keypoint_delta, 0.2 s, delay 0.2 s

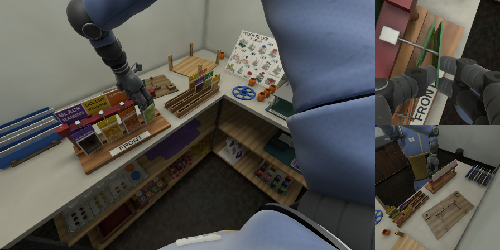R -203 447 539, 16 98 13, 84 -7 -53, 0, tips 0 -11 176, 15 10 178, -15 8 178. Base. Camera 634, 0 74 68, 100 0 0

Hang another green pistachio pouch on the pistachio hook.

R497500503499501501499501501t500508496i500494497m500494498 B500500500
